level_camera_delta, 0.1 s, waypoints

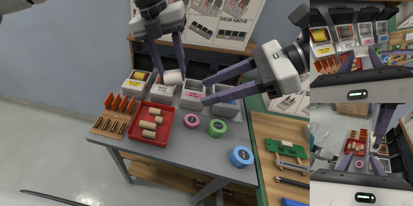R 140 266 277, -72 66 19, 26 1 96, 66. L 53 264 367, 33 94 -6, 91 -33 -25, 56. Base. Head 12 49. Camera 426, 0 75 66, 100 0 0

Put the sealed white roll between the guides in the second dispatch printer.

R498508500498500490500 L498512529506499508489 B500500500 E501500
